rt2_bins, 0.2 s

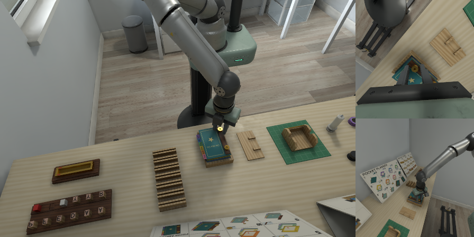R 489 -70 72, 0 0 -100, 64 77 0, 29. Base. Camera 918 -245 717, -62 3 -78, 15 99 -8

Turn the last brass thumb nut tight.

0 128 128 128 128 128 211 188 128 128 128
